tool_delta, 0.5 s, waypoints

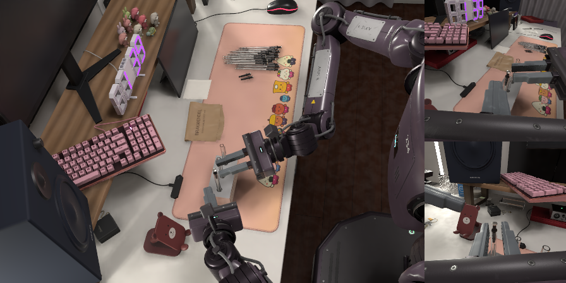R -97 922 544, -96 15 -22, -24 -13 96, 19. L -129 902 464, -21 34 92, 97 0 22, 0. Base. Camera 1837, -11 82 56, 99 13 0

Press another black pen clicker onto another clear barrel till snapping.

R504523474512472438496 L500500500500500500500 B500500500
